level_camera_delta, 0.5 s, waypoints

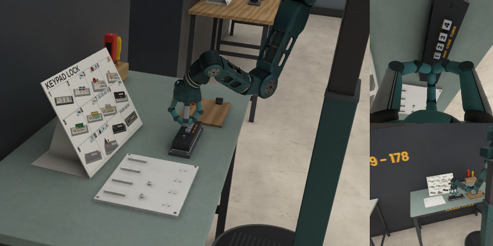R 59 673 1510, 0 100 1, 87 0 -50, 3, tips 0 -9 136, 9 5 136, -9 5 136. Base. Camera 744, 4 40 91, 100 -9 0

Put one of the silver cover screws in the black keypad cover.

R493510433499487500497t500502498i496497497m504497497 B500500500
